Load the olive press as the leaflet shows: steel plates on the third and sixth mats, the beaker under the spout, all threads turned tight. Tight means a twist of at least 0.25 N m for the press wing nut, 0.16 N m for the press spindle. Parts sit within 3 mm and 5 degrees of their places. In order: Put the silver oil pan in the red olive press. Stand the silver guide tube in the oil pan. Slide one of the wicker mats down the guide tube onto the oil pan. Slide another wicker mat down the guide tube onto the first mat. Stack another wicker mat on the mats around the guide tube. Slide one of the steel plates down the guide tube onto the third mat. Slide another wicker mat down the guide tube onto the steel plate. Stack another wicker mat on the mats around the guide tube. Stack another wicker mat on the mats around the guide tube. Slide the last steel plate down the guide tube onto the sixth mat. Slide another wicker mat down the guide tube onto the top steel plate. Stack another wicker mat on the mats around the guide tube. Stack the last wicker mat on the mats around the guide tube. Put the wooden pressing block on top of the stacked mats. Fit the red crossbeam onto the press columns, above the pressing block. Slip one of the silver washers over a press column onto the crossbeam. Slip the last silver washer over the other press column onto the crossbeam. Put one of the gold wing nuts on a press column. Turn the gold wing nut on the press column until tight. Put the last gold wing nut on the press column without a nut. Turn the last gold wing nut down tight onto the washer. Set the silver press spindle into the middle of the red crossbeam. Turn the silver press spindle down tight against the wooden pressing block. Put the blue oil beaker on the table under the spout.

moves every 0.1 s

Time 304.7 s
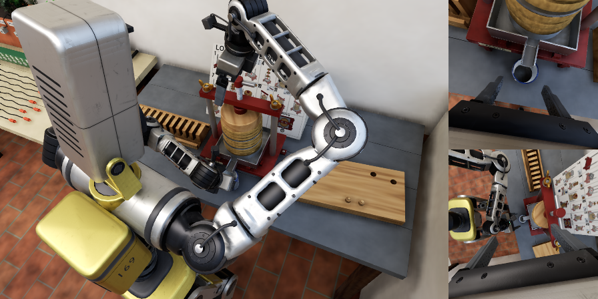C554 R493633399475596511542500591110e542606335 L482729388519589543591501459080e421688414

hold
hold
hold
hold
hold
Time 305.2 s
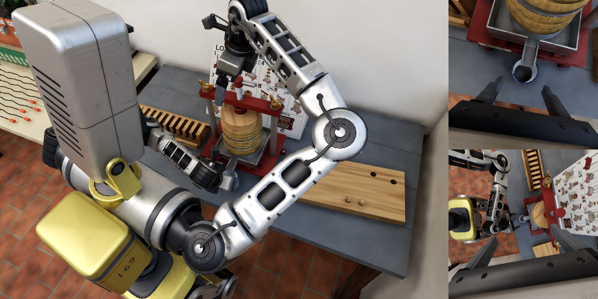C554 R493633399476596511542500591110e542606335 L482729388519589543591501459080e421688414

done
